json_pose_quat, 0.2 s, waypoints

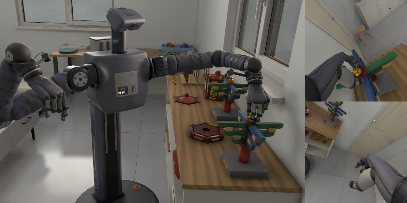R 341 -402 332, 0 0 -100, 82 57 0, 29, tips 15 16 125, 15 77 126, 7 43 74, -10 40 66, -22 39 59. L 590 328 250, -1 1 -100, -83 55 1, 37, tips 16 -21 125, 24 -73 126, 7 -74 126, -10 -40 61, -22 -39 55. Base. Camera 1184 -625 694, -76 55 -35, 58 81 3
{"right": {"position": [0.341, -0.402, 0.332], "rotation": [0.003, 0.464, 0.886, -0.001], "gripper": 0.029, "thumb": [0.015, 0.016, 0.125], "index": [0.015, 0.077, 0.126], "middle": [0.007, 0.043, 0.074], "ring": [-0.010, 0.040, 0.066], "little": [-0.022, 0.039, 0.059]}, "left": {"position": [0.590, 0.328, 0.250], "rotation": [0.001, 0.473, -0.881, -0.004], "gripper": 0.037, "thumb": [0.016, -0.021, 0.125], "index": [0.024, -0.073, 0.126], "middle": [0.007, -0.074, 0.126], "ring": [-0.010, -0.040, 0.061], "little": [-0.022, -0.039, 0.055]}, "base": [0.000, 0.000, 0.000]}

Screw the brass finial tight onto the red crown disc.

{"right": {"position": [0.341, -0.401, 0.332], "little": [-0.021, 0.040, 0.059]}, "left": {"position": [0.590, 0.327, 0.250], "rotation": [0.002, 0.629, -0.777, 0.001], "gripper": 0.038, "thumb": [0.015, -0.020, 0.125], "middle": [0.007, -0.073, 0.126], "ring": [-0.010, -0.040, 0.063], "little": [-0.022, -0.039, 0.057]}, "base": [0.000, 0.000, 0.001]}
